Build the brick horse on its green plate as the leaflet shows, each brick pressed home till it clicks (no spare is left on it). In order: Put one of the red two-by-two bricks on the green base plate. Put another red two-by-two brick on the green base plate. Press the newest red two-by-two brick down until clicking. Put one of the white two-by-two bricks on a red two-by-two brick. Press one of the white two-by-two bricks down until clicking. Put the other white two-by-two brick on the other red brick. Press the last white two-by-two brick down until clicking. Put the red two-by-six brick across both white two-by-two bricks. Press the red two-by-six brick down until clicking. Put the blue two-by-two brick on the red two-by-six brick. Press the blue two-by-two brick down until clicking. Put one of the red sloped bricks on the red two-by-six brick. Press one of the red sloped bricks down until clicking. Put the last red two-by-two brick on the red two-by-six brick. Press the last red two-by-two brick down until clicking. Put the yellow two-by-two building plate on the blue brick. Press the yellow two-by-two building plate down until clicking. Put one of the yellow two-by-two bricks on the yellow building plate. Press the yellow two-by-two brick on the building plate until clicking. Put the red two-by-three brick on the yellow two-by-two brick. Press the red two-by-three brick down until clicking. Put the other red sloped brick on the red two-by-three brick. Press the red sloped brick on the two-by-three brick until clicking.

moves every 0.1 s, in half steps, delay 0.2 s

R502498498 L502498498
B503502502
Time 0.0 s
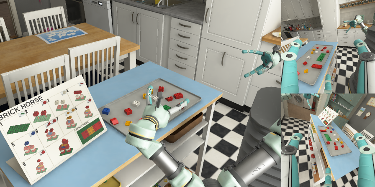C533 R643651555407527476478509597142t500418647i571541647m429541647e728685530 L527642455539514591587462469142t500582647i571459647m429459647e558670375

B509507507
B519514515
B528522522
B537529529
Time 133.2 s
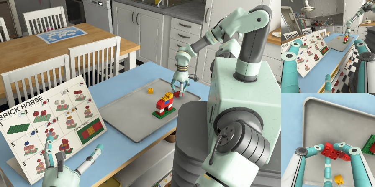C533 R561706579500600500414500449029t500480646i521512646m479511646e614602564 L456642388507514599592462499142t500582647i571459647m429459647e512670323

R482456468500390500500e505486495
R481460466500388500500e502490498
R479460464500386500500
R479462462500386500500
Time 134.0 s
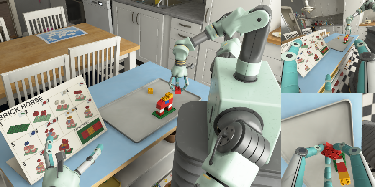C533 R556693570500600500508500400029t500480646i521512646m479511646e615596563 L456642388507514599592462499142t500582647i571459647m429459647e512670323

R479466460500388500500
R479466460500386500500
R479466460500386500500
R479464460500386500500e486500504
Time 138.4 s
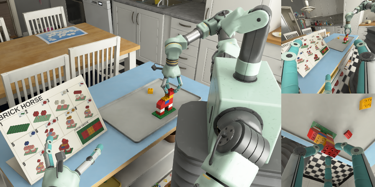C533 R542681547500600500572500570040t500476646i525516646m475515647e605596566 L456642388507514599592462499142t500582647i571459647m429459647e512670323

R527500525
R518508516
R511514509
R506526503
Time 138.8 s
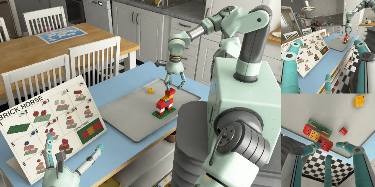C533 R546679552500600500572500570047t500469647i527516646m472516647e610590563 L457642388507514599592462499142t500582647i571459647m429459647e512670323

R506538501
R506538501
R508532503
R509506505
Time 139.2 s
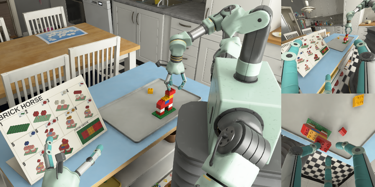C533 R547680552498600500571502570047t500469645i527516646m472516647e611590563 L456642388507514599592462499142t500582647i571459647m429459647e512670323

R511480507t500496503
R509476505t500496504
R506478501
Rt500501500
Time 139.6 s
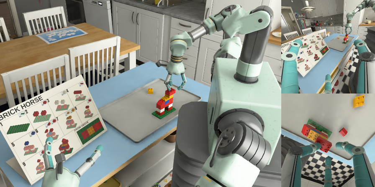C533 R547680552497600499572502570047t500469646i527516646m472516647e611590562 L456642388507514599592461499142t500582647i571459647m429459647e512670324

hold
hold
hold
R502482502t500497499i503502500m497501500
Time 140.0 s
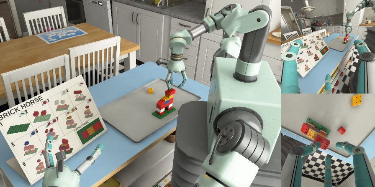C533 R548677553500600500572500570048t500468647i527516646m472516647e611588562 L457642388507514599592462499142t500582647i571459647m429459647e512670323

R501464504500502500500t500493499i506504500m494503500
R500444514500514500500
R499436526500528500500t500496500i504502500
R498444547500552500500
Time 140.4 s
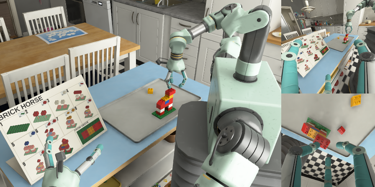C533 R548676553500600500572500570053t500465646i530517646m470517647e611587562 L456642388507514599592462499142t500582647i571459647m429459647e512670323

R496462563500570500500
R493492571500586500500
R495518571500594500500
R496546559500598500500
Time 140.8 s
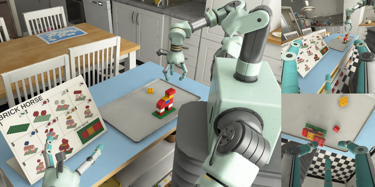C533 R547667559500600500585500553061t500461646i534519646m467519647e613584560 L457642388507514599592462499142t500582647i571459647m429459647e512670323

R498562545500600500500
R500574530500602500500
R501578520500602500500
R500582514502602500500
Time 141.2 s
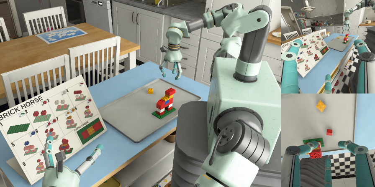C533 R546672569500600500600500504061t500461646i534519646m467519647e611588562 L456642388507514599592462499142t500582647i571459647m429459647e512670323

R501582510502602500500
R501584506502598500500
R502582504502594500500
R502572502500578500500
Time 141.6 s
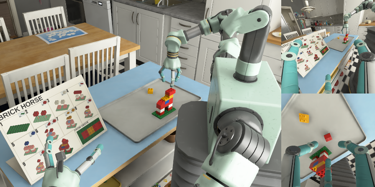C533 R545685572500600500587500451061t500461646i534519646m467519647e609596565 L456642388507514599592462499142t500582647i571459647m429459647e512670323

R502560498500562500500
R502540498500540502500
R502524498502524500500
hold
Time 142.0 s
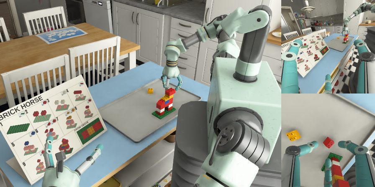C533 R545697573500600499557499418061t500461646i534519646m467519647e606602567 L456642388507514599592462499142t500582647i571459647m429459647e512670323

hold
hold
hold
R502516498t500504500i497498500m504498500
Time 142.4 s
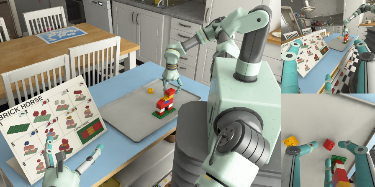C533 R545701573500600500548500413061t500461646i534519646m467519647e605604567 L456642388507514599592462499142t500582647i571459647m429459647e512670323

R501532496t500512500i490494500m511494500
R501538496i490494500m511494500
R500530498t500512500i490494500m511493500
R500516498500502502500t500512500i489494500m511493500
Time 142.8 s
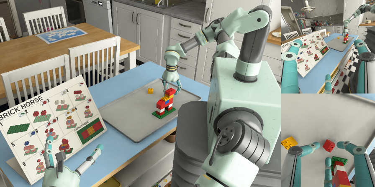C533 R545704572501600500548500413047t500469647i528516647m473516647e604606567 L456642388507514599592462499142t500582647i571459647m429459647e512670323

Rt500512500i489494500m511494500
Rt500505500i493496500m506497499
Rt500502500i497499499m504498499
Rt500502498i493497496m508496496
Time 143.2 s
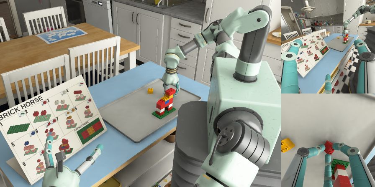C533 R545706572500600500548500412023t500483647i520510648m482510648e603608568 L456642388507514599592462499142t500582647i571459647m429459647e512670323

Rt500506497i488495494m513494494
Rt500509496i483492492m517492491
R502500500t500507497i483493492
hold
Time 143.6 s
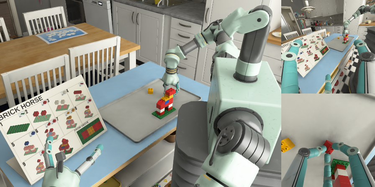C533 R545707572500600500548500412019t500488644i520508647m482507647e603608568 L456642388507514599592462499142t500582647i571459647m429459647e512670323

Rt500501499
hold
R502498500
R502494500
R502488500500502500500
R502476500500512500500
R501458496500526500500
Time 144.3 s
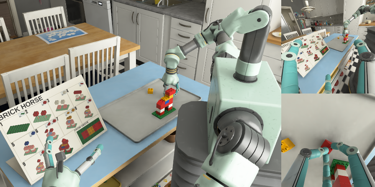C533 R545707572500600500548500412015t500493642i520506647m482503647e603608568 L456642388507514599592462499142t500582647i571459647m429459647e512670323

R501432490500544500500e519476493
R499410480500554500500
R498394468500562500500
R496388456500564500500
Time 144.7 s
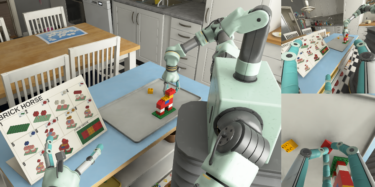C533 R545702572500600500538500408014t500493642i520505646m482503647e605605567 L456642388507514599592462499142t500582647i571459647m429459647e512670323

R495388444500564500500
R494390436500564500500
R493392430500564500500
R493394428498564500500
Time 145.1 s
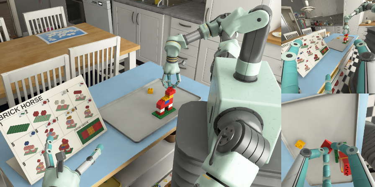C533 R544686567500600500505500400014t500493642i520505646m482503646e609599565 L457642388507514599592462499142t500582647i571459647m429459647e512670323

R492404422498566500500
R492422420498566500500
R493474430500566500500
R496524450500564500500
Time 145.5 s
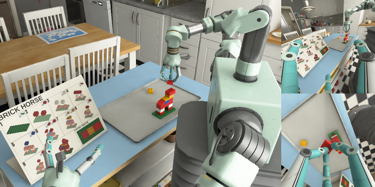C533 R543669556500600500471500404014t500493642i520505646m482503646e612595564 L456642388507514599592462499142t500582647i571459647m429459647e512670323

R498552470500558500500
R500552486498550500500
R501536494498536500500
R502522498500522500500
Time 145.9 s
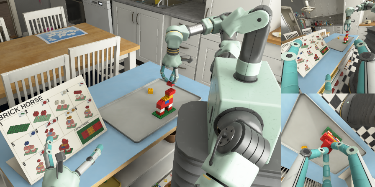C533 R542669547500600500441500420014t500493642i520505646m482503646e609599565 L456642388507514599592462499142t500582647i571459647m429459647e512670323

hold
hold
hold
hold
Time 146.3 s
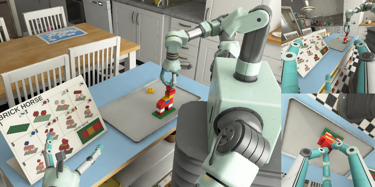C533 R542674546500600500428500430014t500493642i520505646m482503646e608601566 L456642388507514599592462499142t500582647i571459647m429459647e512670323

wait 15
R500498500498498500500
R496498501498496500500
R496500501
R498502500
R500504500500498502500
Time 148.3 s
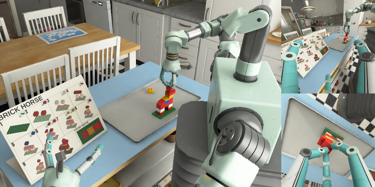C533 R541674546500600500429500430014t500493642i520505646m482503646e608601566 L456642388507514599592462499142t500582647i571459647m429459647e512670323

R502506500
R502506500
R504506498
R502508498
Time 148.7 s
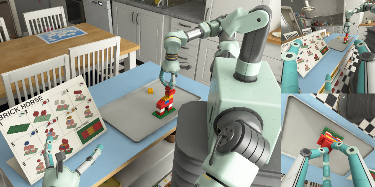C533 R541675547500600499430499429014t500493642i520505646m482503646e607602566 L456642388507514599592462499142t500582647i571459647m429459647e512670323

R502510498
hold
R504510499
hold
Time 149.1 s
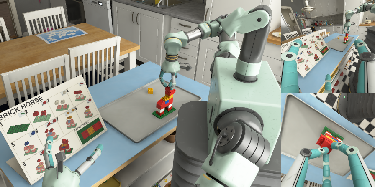C533 R541676546499600500430499429014t500493642i520505646m482503646e607602566 L456642388507514599592462499142t500582647i571459647m429459647e512670323

hold
R504506501500500498500
hold
hold
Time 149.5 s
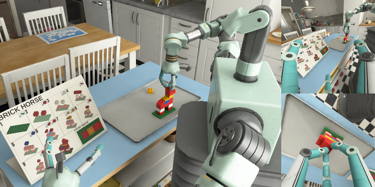C533 R540676546499600500430499429014t500493642i520505646m482503646e607602566 L456642388507514599592462499142t500582647i571459647m429459647e512670323

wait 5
R504502501t500499500i485495493m515495493
R504498501t500493502i491499496m508499496
R504490501t500483504i500507499m497506499
R504484499t500478505i507511501m490511501
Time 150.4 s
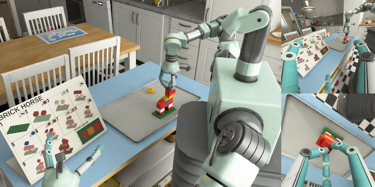C533 R540676546499600499430499429014t500493642i520504646m482502646e607602566 L456642388507514599592462499142t500582647i571459647m429459647e512670323

R499480494t500483503i509510501m489511501
R494482489502500500500i507507501m493510501
R490486485i503503500m498505500
R490490485
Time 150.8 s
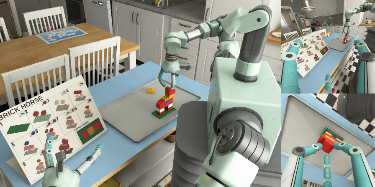C533 R541675547500600499430499429040t500471647i525513646m475511646e607602566 L456642388507514599592462499142t500582647i571459647m429459647e512670323

R490494485
R492494487
R490496487
R492498487
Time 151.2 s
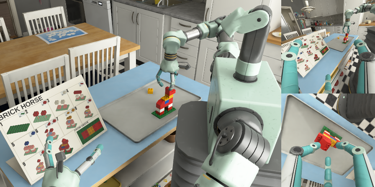C533 R539673545500600500430500429047t500468647i528516646m473516646e605604567 L456642388507514599592462499142t500582647i571459647m429459647e512670323

R492498487
R493498489
R495500491
R497504492
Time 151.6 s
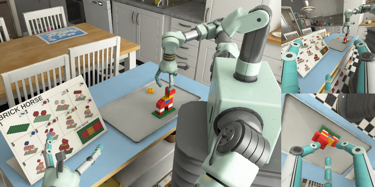C533 R537673543500600500430500429047t500468647i528516646m473516646e603607568 L456642388507514599592462499142t500582647i571459647m429459647e512670323

R499510494
R501514496
R502526498
R502532500
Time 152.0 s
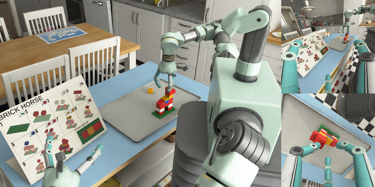C533 R536674542500600500430500429047t500468647i528516646m473516646e601609568 L456642388507514599592462499142t500582647i571459647m429459647e512670323

R502528500
R500520498
R499492496
R499468496t500501501
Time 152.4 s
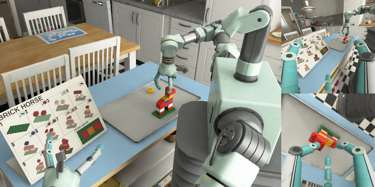C533 R537677542500600501430501429048t500468646i528516646m473516646e601609568 L457642388507514599592462499142t500582647i571459647m429459647e512670323

R500462498
hold
hold
hold
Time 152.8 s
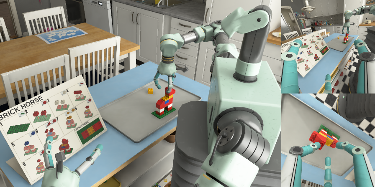C533 R536674542501600501430501429047t500468647i528516646m473516646e601609568 L456642388507514599592461499142t500582647i571459647m429459647e512670323

hold
hold
R502484500t500496500i503502500m496502500
R504470499t500487500i511506500m489507500
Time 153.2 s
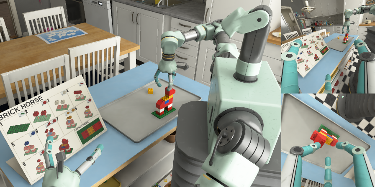C533 R536672541500600500430500429047t500469647i528516646m473516646e601608568 L457642388507514599592462499142t500582647i571459647m429459647e512670323

R512450502t500480500i517510500m483510500
R523438507499498504500t500476500i522512500m479513500e531470490
R540442515494490517500t500474500i523513500m477513500e583438471
R553454519488480532500t500474500i524514500m476514500
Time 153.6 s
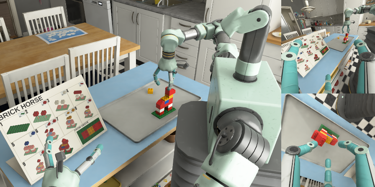C533 R536669542500600500430500429070t500456647i537521647m463521647e602608568 L456642388507514599592462499142t500582647i571459647m429459647e512670323

R563466522484470546500t500481500i520512500m480512500
R574474525484462561500t500489500i512507499m488507499
R581478530485458571500t500493499
R581482532488456578500e683534375
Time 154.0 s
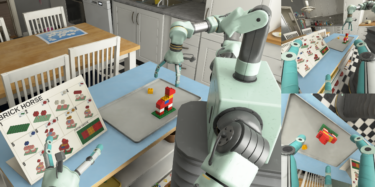C533 R543662544488599495437488423137t500424647i567538647m434538647e619596562 L456642388507514599592462499142t500582647i571459647m429459647e512670323

R581484534492458582500t500499499e664582378
R583488534497460583500e634614386
R581488532500466577500e600622402
R570490527501476554500
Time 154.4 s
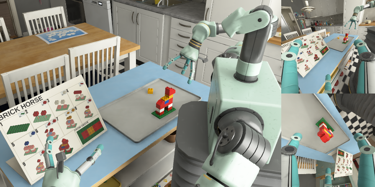C533 R554658549455587480466463414142t500417647i571541647m429541647e648597543 L457642388507514599592462499142t500582647i571459647m429459647e512670323

R553490519502484530500
R532492510504492512500
hold
hold
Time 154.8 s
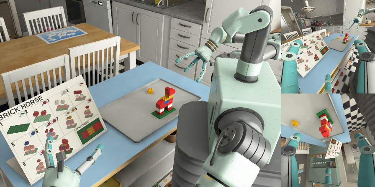C533 R564656554432567471493455411142t500418646i571541646m429541646e662612530 L457641388507514599592462499142t500582647i571459647m429459647e512670323

hold
hold
hold
hold
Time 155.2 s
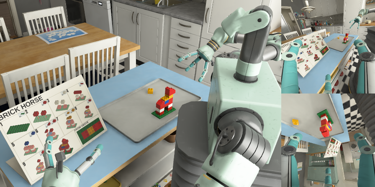C533 R566656554432567471495456411142t500418646i571541646m429541646e663613529 L456642388507514599592462499142t500582647i571459647m429459647e512670324

hold
hold
hold
hold
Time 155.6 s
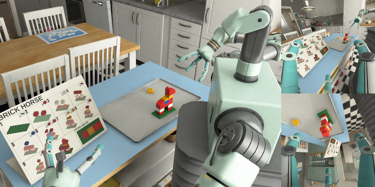C533 R566656554432567471495456411142t500418646i571541646m429541646e663612529 L457642388507514599592462499142t500582647i571459647m429459647e512670323

hold
hold
hold
hold
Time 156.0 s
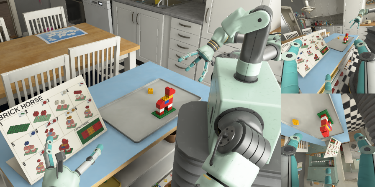C533 R566656554432567471495456411142t500418646i571541646m429541646e663612529 L456642388507514599592462499142t500582647i571459647m429459647e512670323

done
